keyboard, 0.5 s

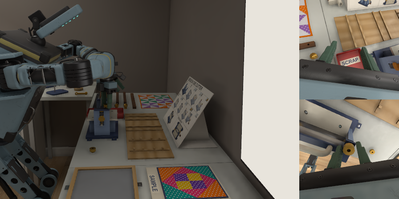R -200 383 1278, -1 100 0, 67 1 -74, 35. L -173 385 1641, 67 71 -23, -33 1 -94, 61. Base. Camera 554, 1 26 96, 100 -2 0

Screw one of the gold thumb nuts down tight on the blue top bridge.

R> s1 i1 q61
